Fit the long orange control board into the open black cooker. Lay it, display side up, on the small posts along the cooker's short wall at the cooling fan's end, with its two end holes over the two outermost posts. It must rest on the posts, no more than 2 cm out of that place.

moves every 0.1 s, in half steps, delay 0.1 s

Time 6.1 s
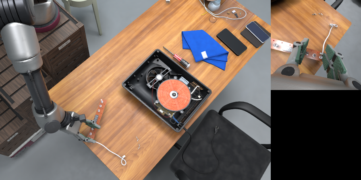C568 R472762312563575481472500404052

R515388519497506496500
R519390524497506496500
R524394531498508499500
R536404544498508499500
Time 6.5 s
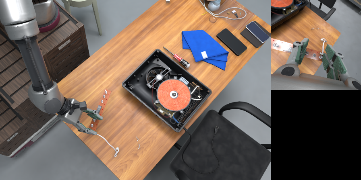C568 R476742316563574477468499405052

R546418558501506498500
R557438571503506499500
R564458580504506502500
R568474586503506504500
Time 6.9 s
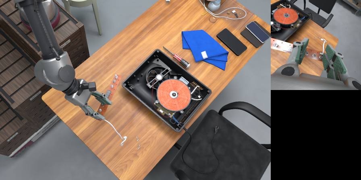C568 R489726332561575474462499408052

R568484586501506503500
R568488586500506500500
R569490587500506500500
R568490589496506498500
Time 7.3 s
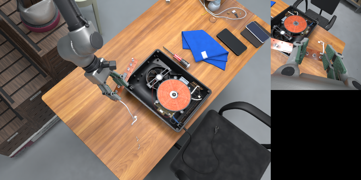C568 R502724348559576471458498409052

R569490587496508495500
R568496586496508491500
R565508582496508491500
R550534568498510492500
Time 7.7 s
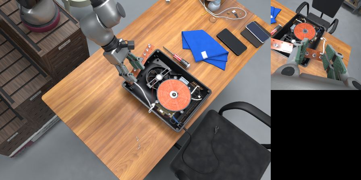C568 R517724366559572465452496412052

R538558552501512494500
R521580529501514494500
R504596509499518493500
R489602494500520496500
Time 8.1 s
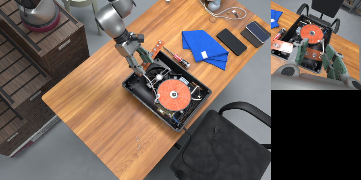C568 R524742375557570458442498419052

R486600492499518497500
R486580492499512497500
R488556493499508497500
R490528497501506498500
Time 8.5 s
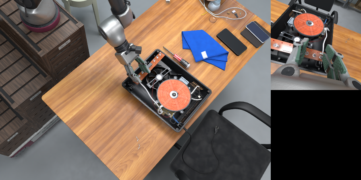C568 R522758374555569452435499424052

hold
hold
hold
hold
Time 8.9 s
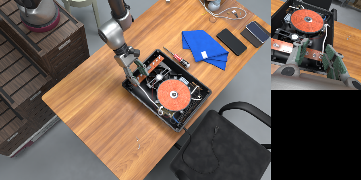C568 R522761374554569452434500425052

hold
R496496498
hold
hold
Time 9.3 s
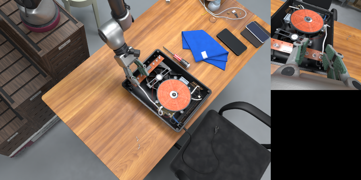C568 R522760374554569452434500425052

R491502504
R486508509
R485512510500498500500
R485512510
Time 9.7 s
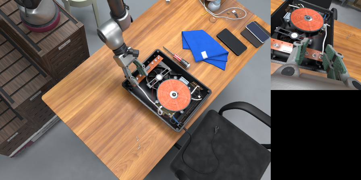C568 R520762375554569452434500425052

R484510509
R485510508
R490508506499500502500
R494506503
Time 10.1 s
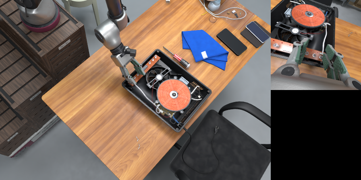C568 R517765377554569452434499425052

R495502502
R494500503502500501500
R495500502506500506500
R498500499510498507500
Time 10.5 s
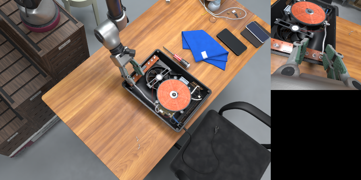C568 R517766377553570452434499425052

R499500497511498508500
R499500497508500506500
R498500499504500505500
hold
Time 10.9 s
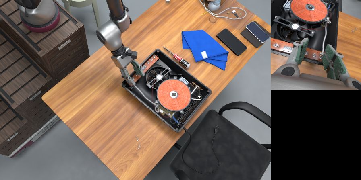C568 R517767377549576457435500424052

R497498501
hold
R497498501500500500510
R497498501500500500506
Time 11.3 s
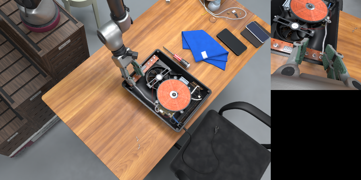C568 R517767377549576457435499424052

hold
hold
hold
hold
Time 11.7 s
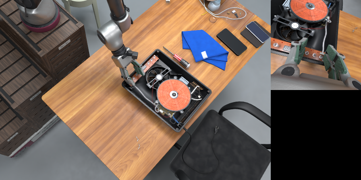C568 R517767377548576457435499424058

R497494501
R495484502
R493472505
R486456509
R481444515500500500510
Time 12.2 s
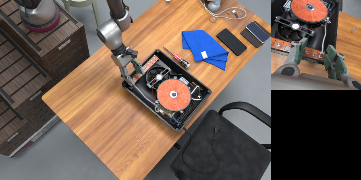C568 R516763378549576457435499424058

R465440527
R452440540500500500521
R443440547
R442442549503500499526
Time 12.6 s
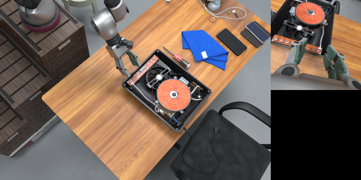C568 R508751384549576457434499424058

R451452542
R463464530
R480480516
hold
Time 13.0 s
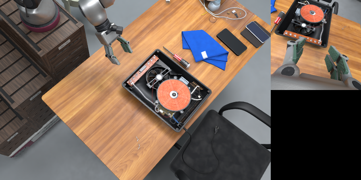C568 R499742393549576458434500424084

hold
hold
hold
hold
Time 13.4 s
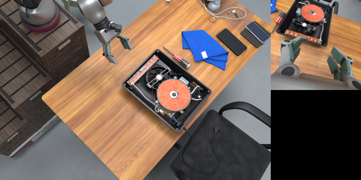C568 R499742392549577458435500424084

hold
hold
hold
hold
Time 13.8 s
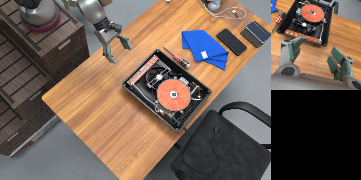C568 R499742392549577458435500424084

hold
hold
hold
hold
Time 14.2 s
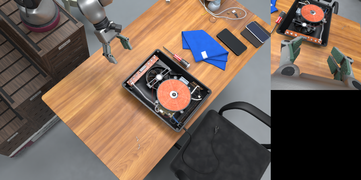C568 R499742392549577458435500424084

done
